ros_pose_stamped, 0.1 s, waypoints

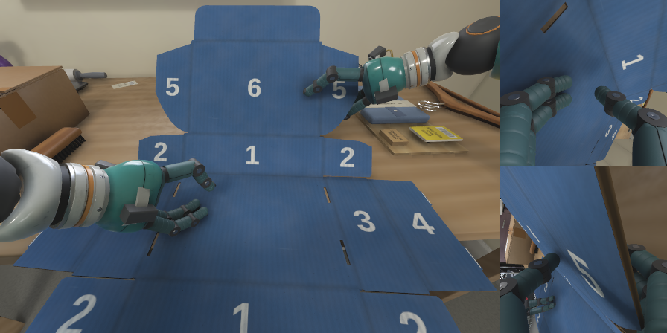R 596 -145 859, 33 81 -49, 28 -58 -76, 53, tips 0 -36 145, 12 36 146, -12 32 146. L 398 80 783, 53 -52 -67, 48 -46 75, 25, tips 0 21 145, 12 -21 147, -12 -21 147. Base. Head 0 42. Camera 191 0 1037, 74 0 -67, 0 -100 0
right_pose: {position: {x: 0.5964, y: -0.1446, z: 0.8589}, orientation: {x: -0.863, y: -0.050, z: -0.217, w: 0.454}}
right_gripper: {position: 0.0526}
right_thumb: {thumb_x: 0.0000, thumb_y: -0.0361, thumb_z: 0.1453}
right_index: {index_x: 0.0115, index_y: 0.0357, index_z: 0.1464}
right_middle: {middle_x: -0.0115, middle_y: 0.0317, middle_z: 0.1465}
left_pose: {position: {x: 0.3982, y: 0.0804, z: 0.7832}, orientation: {x: 0.841, y: 0.356, z: 0.157, w: 0.377}}
left_gripper: {position: 0.0252}
left_thumb: {thumb_x: 0.0000, thumb_y: 0.0213, thumb_z: 0.1453}
left_index: {index_x: 0.0115, index_y: -0.0207, index_z: 0.1467}
left_middle: {middle_x: -0.0115, middle_y: -0.0213, middle_z: 0.1472}
base: {forward: 0.0000, left: 0.0000, turn_left: 0.000}
head: {pan: 0.000, tilt: 0.733}

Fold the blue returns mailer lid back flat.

right_pose: {position: {x: 0.6154, y: -0.2266, z: 0.8414}, orientation: {x: -0.864, y: 0.027, z: -0.214, w: 0.456}}
right_gripper: {position: 0.0538}
right_thumb: {thumb_x: 0.0000, thumb_y: -0.0361, thumb_z: 0.1451}
right_index: {index_x: 0.0115, index_y: 0.0346, index_z: 0.1463}
right_middle: {middle_x: -0.0115, middle_y: 0.0352, middle_z: 0.1462}
left_pose: {position: {x: 0.3999, y: 0.0825, z: 0.7798}, orientation: {x: 0.839, y: 0.357, z: 0.161, w: 0.378}}
left_gripper: {position: 0.0318}
left_thumb: {thumb_x: 0.0000, thumb_y: 0.0215, thumb_z: 0.1454}
left_index: {index_x: 0.0115, index_y: -0.0272, index_z: 0.1480}
left_middle: {middle_x: -0.0115, middle_y: -0.0276, middle_z: 0.1483}
base: {forward: -0.0001, left: -0.0002, turn_left: 0.000}
head: {pan: 0.011, tilt: 0.727}
